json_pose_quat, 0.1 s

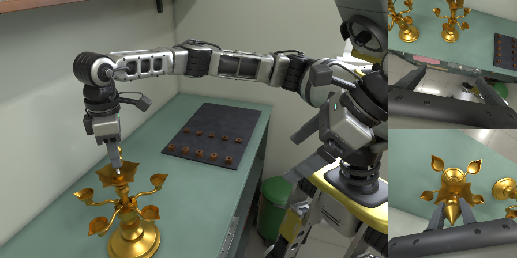R 585 -218 301, -1 0 -100, 20 98 0, 31. L 313 47 378, 38 -44 -82, -76 -65 -1, 110. Base. Camera 636 305 665, -37 -77 -52, -89 45 -3
{"right": {"position": [0.585, -0.218, 0.301], "rotation": [0.003, -0.101, -0.995, -0.002], "gripper": 0.031}, "left": {"position": [0.313, 0.047, 0.378], "rotation": [0.124, 0.865, -0.401, 0.275], "gripper": 0.110}, "base": [0.000, 0.000, 0.000]}

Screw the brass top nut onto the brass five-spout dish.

{"right": {"position": [0.589, -0.213, 0.299], "rotation": [0.001, -0.101, -0.995, -0.002], "gripper": 0.000}, "left": {"position": [0.313, 0.047, 0.379]}}
